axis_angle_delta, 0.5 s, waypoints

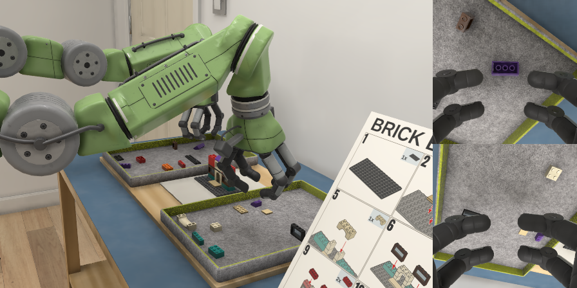R 523 -228 101, 22 10 -97, -42 91 0, 24, tips 18 -20 130, 18 20 130, -18 20 131, -18 -20 131. L 635 244 47, 3 -5 -100, 84 54 0, 40, tips 18 28 131, 18 -28 131, -18 -28 131, -18 28 131. Base. Camera 113 -865 425, 43 85 -31, 89 -45 1

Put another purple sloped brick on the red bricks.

right position: 0.0 0.0 0.0; rotation: 1.00 0.06 -0.04 0.1; gripper: 2.4; thumb: 0.0 0.0 0.0; index: 0.0 0.0 0.0; middle: 0.0 0.0 0.0; ring: 0.0 0.0 0.0
left position: 0.1 0.0 -3.0; rotation: 0.39 0.01 0.92 0.2; gripper: 4.0; thumb: 0.0 0.1 0.0; index: 0.0 0.0 0.0; middle: 0.0 0.0 0.0; ring: 0.0 0.0 0.0
base: 0.0 0.0 0.0
